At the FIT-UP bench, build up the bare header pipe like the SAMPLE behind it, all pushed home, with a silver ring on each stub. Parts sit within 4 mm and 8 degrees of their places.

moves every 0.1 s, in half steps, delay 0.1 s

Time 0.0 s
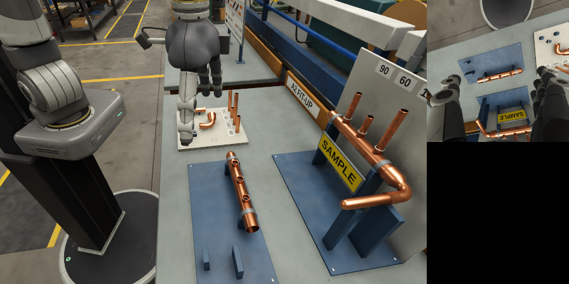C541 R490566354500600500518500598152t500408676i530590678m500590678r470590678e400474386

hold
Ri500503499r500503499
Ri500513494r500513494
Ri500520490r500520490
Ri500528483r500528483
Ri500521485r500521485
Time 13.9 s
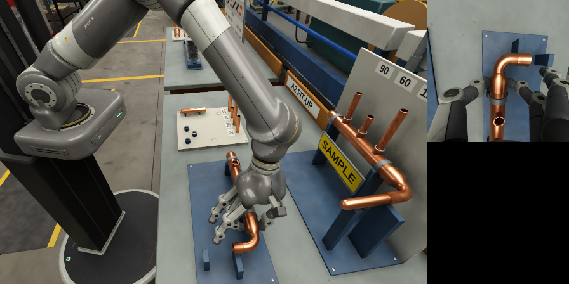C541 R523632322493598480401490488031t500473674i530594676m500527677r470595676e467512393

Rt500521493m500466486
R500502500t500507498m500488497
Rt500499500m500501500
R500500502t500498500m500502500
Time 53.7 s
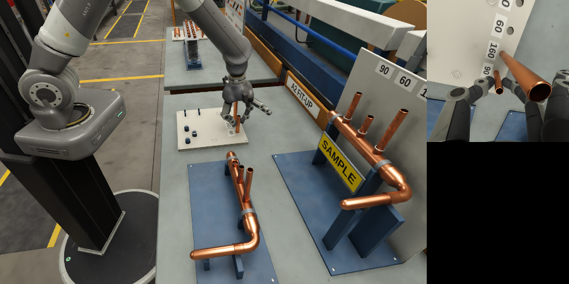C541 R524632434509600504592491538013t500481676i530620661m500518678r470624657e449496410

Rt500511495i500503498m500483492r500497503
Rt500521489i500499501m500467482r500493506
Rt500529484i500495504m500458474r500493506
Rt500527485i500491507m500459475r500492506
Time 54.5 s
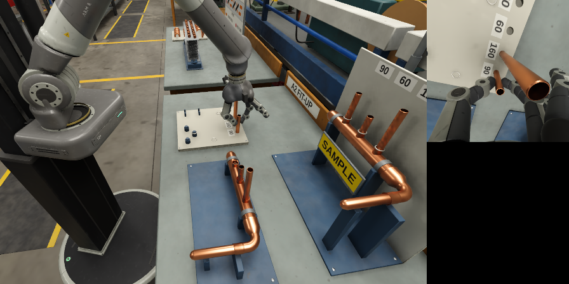C541 R524631434509600504592491538008t500484675i530609669m500516677r470611668e449496410

R500474498i500492505
R498468490i500493503r500493504
R498462480
R494460456i500496502
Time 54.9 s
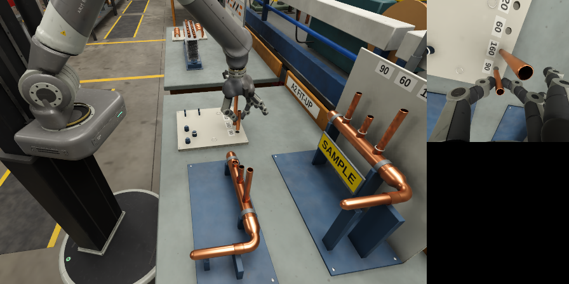C541 R524625432509600504592490538008t500484675i530600674m500516677r470602673e446493408

R489462433i500496502r500497501
R487462413
R488460405r500497501
R487460403r500496501
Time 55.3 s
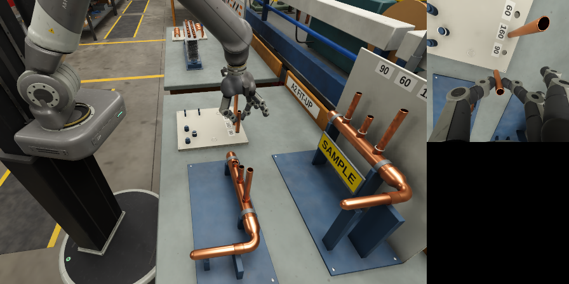C541 R521616417509600504592490538008t500484675i530596676m500516677r470598675e439488401

R487460403
R487462403
R487462403500500502500
R487464403
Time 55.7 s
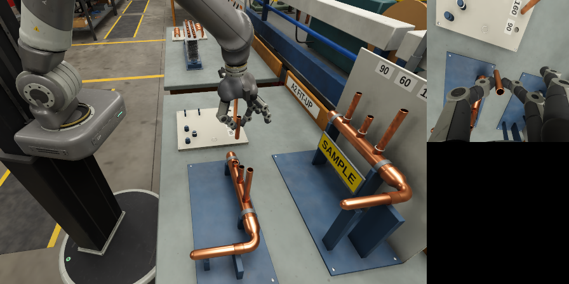C541 R519608395509600504592490539008t500484675i530595676m500516677r470594676e432483393

R489464402
R489470411
R489478425
R492498451500500500500
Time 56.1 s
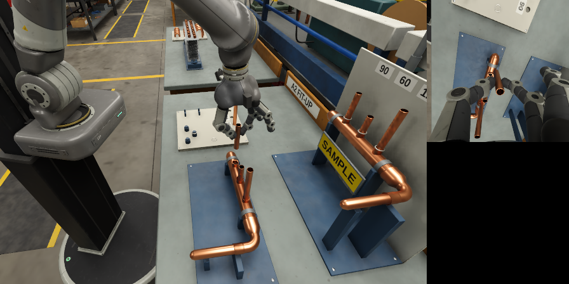C541 R516600375509600505592490539008t500484675i530595676m500516677r470594676e427481387

R497516472
R500530490
R500534498
R500522500
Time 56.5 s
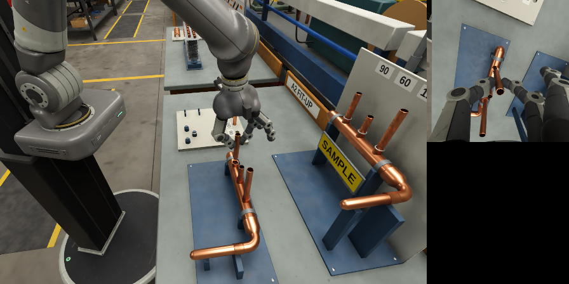C541 R515604370508600505592490539008t500484675i530595676m500516677r470594676e428482384

hold
hold
hold
R498502500500500498500
R496506499497500496500
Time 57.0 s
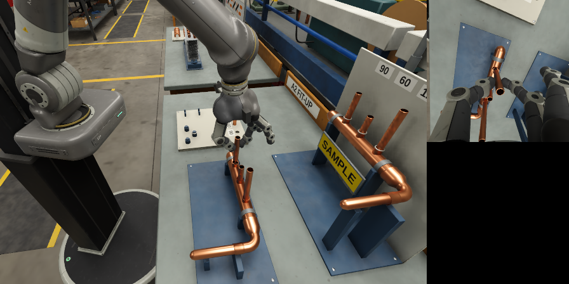C541 R515606369509600505592490539008t500484675i530595676m500516677r470594676e429482384

R498510498
R500510500500500498500
R500512500
R498514500
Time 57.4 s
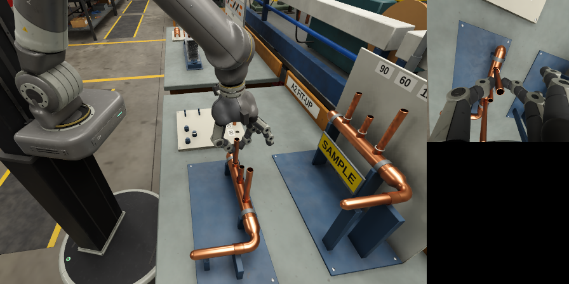C541 R515608369510599504592489539008t500484675i530595676m500516677r470594676e429482384

R500514500
R500516500
R500520500
R500522500
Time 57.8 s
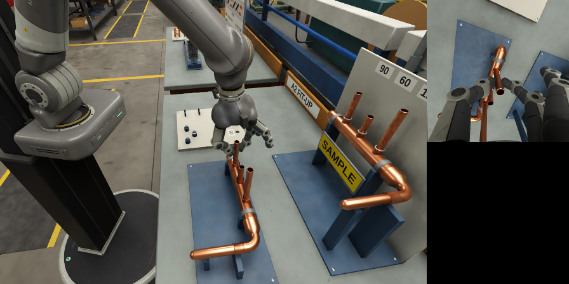C541 R515611369511599504592489539008t500484675i530595676m500516677r470594676e430483384

R500518500
hold
R500510500
R500502500
